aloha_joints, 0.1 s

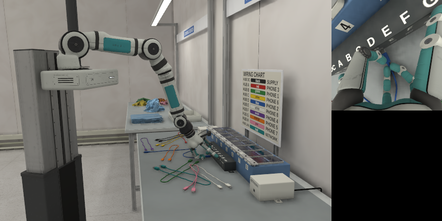R joints -42 87 75 -150 17 -16, 572 411 864, 50 25 -83, -74 -37 -56, 14, tips 0 -14 133, 113 -35 129, 9 13 134, -8 13 134, -113 -36 129. Torso joints 994. Base. Camera 787 -1092 1366, -28 95 -16, 96 28 -3
[-0.730, 1.511, 1.309, -2.612, 0.295, -0.286, 0.09, 0.000, -0.014, 0.133, 0.113, -0.035, 0.129, 0.009, 0.013, 0.134, -0.008, 0.013, 0.134, -0.113, -0.036, 0.129, 0.994, 0.000, 0.000, 0.000]

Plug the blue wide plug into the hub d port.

[-0.731, 1.531, 1.281, -2.608, 0.316, -0.283, 0.09, 0.000, -0.014, 0.133, 0.112, -0.037, 0.130, 0.006, 0.014, 0.134, -0.007, 0.014, 0.134, -0.113, -0.036, 0.130, 0.994, 0.000, 0.000, 0.000]
